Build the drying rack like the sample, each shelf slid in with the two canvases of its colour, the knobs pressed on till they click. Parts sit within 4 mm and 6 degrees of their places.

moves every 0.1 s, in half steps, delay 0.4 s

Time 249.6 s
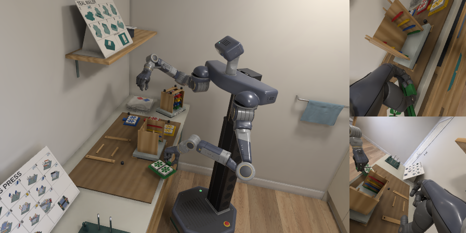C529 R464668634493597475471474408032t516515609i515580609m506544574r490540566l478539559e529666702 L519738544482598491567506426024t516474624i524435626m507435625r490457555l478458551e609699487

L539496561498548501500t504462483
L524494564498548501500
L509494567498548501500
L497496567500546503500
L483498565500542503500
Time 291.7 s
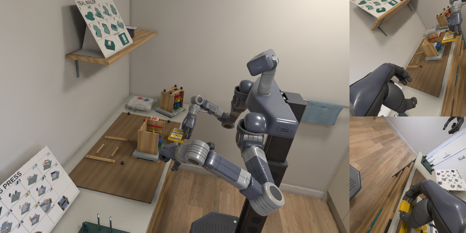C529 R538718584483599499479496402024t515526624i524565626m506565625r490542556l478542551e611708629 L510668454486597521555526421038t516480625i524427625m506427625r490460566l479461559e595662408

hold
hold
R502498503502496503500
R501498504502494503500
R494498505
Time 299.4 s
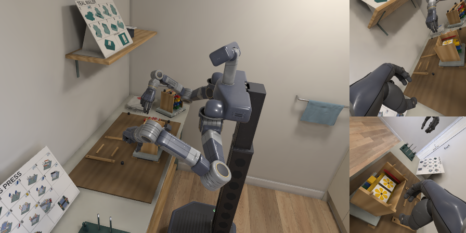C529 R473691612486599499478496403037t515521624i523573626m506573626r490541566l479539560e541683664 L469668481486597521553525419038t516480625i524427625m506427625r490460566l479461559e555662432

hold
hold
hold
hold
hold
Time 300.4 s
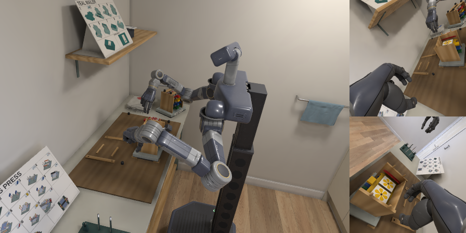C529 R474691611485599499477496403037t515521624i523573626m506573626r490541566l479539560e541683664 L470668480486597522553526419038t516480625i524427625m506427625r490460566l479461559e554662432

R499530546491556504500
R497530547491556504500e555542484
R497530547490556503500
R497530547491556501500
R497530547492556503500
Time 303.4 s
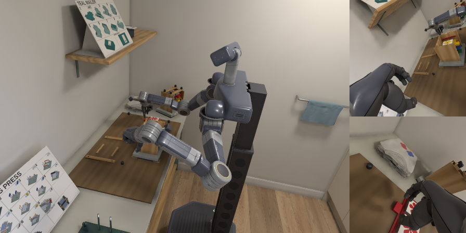C529 R464739683507600503515496599040t515519624i523574626m506575626r490541566l479539560e536698645 L470668480486597522553526419038t516480625i524427625m506427625r490460566l479461559e554662432

R501514502500500500500
R502528503
R502532503
R503528500t500505500i500494500m500495500
R503520500m500494500
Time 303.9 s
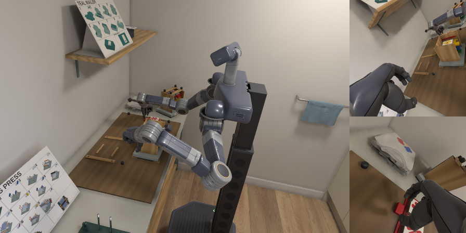C529 R464744685507600502521496598040t515519624i523574626m506575626r490541566l479539560e533696643 L470668480486597522553526419038t516480625i524427625m506427625r490460566l479461559e554662432

R503512500t500505500i500493500m500494500
Rt500504500i500493500m500494500
Rt500504500i500493500m500494500
R503500500t500499500i500499500m500494500
Rt501515496i499492497m500494497r500500499l500500499
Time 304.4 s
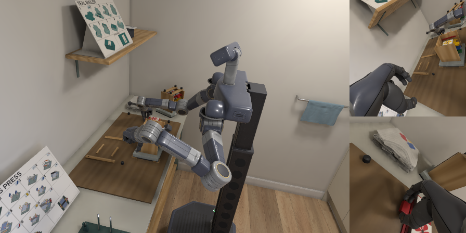C529 R464750685507600502521496598031t515524624i523569626m506570626r490541566l479539560e532696642 L470668480486597522553526419038t516480625i524427625m506427625r490460566l479461559e554662432

Rt503530490i498485495m500488494r500500497l500500497
Rt505541482i497480492m499483491
Rt505539483r500500497l501500497
Rt505539483i497479492m499482491r500500497l501501498
Rl501501498
R503498500r500500497l500500498
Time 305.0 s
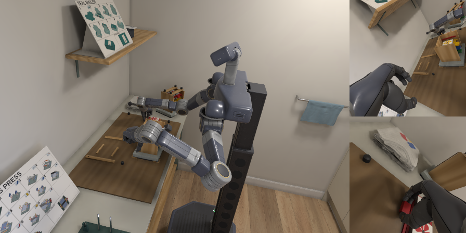C529 R464751685507600502521496598024t515525624i524564626m507565625r490541564l479539558e532696642 L470668480486597522553526419038t516480625i524427625m506427625r490460566l479461559e554662432

R503484500
R504466499r500501497l500500498
R516444498e512500516
R534436495e527510520
R557446490r499501498l500501499
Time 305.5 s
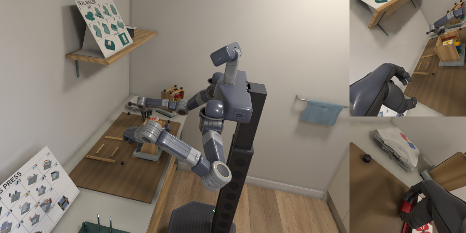C529 R464751685507600502521496598024t515526624i523565626m507565625r490540560l479540554e532696642 L470668480486597522553526419038t516480625i524427625m506427625r490460566l479461559e554662432

R572464487
R565480487
R547486490499502498500r500501499l500501499
R526492496
hold
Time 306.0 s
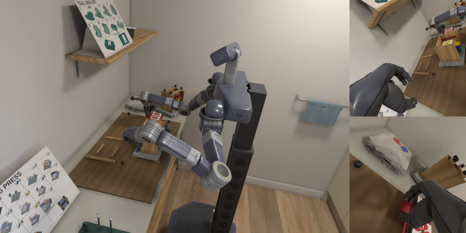C529 R471738684507600502521496598024t515526624i523564626m507565625r490542557l479540552e539700646 L470668480486597522553526419038t516480625i524427625m506427625r490460566l479461559e554662432

hold
hold
B500500499
B499502494
B498505483
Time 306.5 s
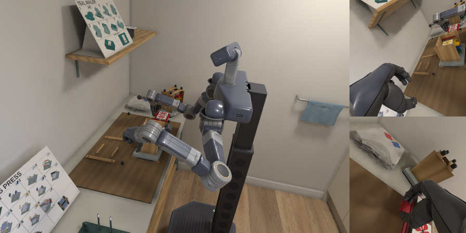C529 R481735682507600502522497598024t515526624i523564626m507565625r490543556l478542551e547705645 L470668480486597522553526419038t516480625i524427625m506427625r490460566l479461559e554662432

B497509470
B496512458
B495515448
B494518439
B493520433
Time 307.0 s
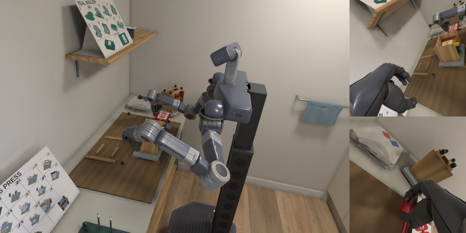C529 R486735684508600501525497597024t515526624i523564626m507565625r490543556l478542551e552705645 L468668483487597522550526418038t516480625i524427625m506427625r490460566l479461559e549662432

B493521428
B493522425
R502500499 B493522424
B493521425
B494520429
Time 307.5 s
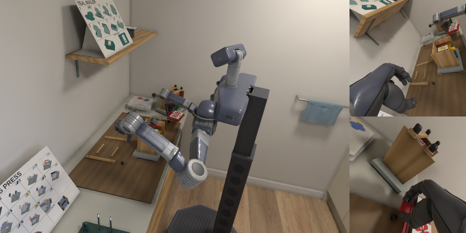C529 R514735692508600500543497590024t515526624i523564626m507565625r490543556l478542551e570705642 L457668499491597524534526409038t516480625i524427625m506427625r490460566l479461559e528662433

B494519435
B495517443
B495514451
B496511462
B497508474
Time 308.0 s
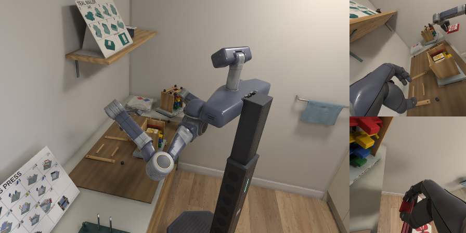C529 R556735695507600498567497575024t515526624i523564626m507565625r490543556l478542551e596705631 L448668525499597526507526404038t516480625i524427625m506427625r490460566l479461559e497662442

B499504486
hold
hold
hold
hold
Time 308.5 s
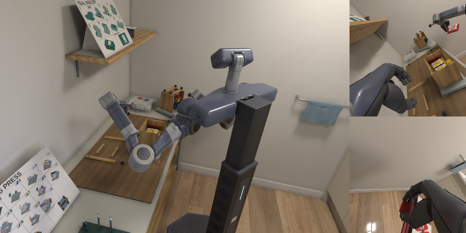C529 R581735691507600497578497562024t515526624i523564626m507565625r490543556l478542551e609705621 L445668542503597526490526404038t516480625i524427625m506427625r490460566l479461559e480662451

hold
R502498499
hold
hold
R499490488500490500500
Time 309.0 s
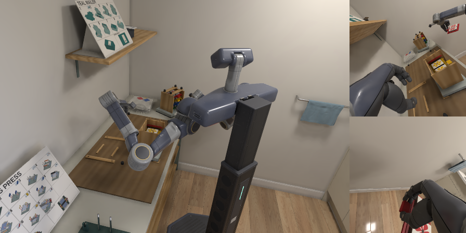C529 R582735691507600497579497562024t515526624i523564626m507565625r490543556l478542551e610705621 L445668543503597526490526404038t516480625i524427625m506427625r490460566l479461559e480662452

R492482476500478500500
R486482463500466500500
R484484455498458501500
R481486450498454501500
R480486448498452501500
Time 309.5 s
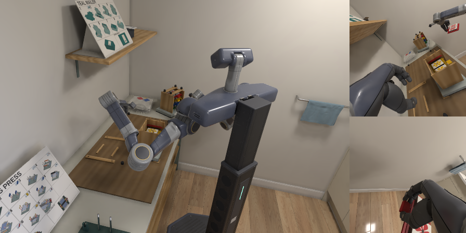C529 R581733689507600497575497566024t515526624i523564626m507565625r490543556l478542551e610706620 L445668543503597526490526404038t516480625i524427625m506427625r490460566l479461559e480662452

R479484451499450498500
R481482450499450498500e523516464
R481482450498450501500e520516463
R481480450498452501500e516516461
R481480450500452500500e512514462
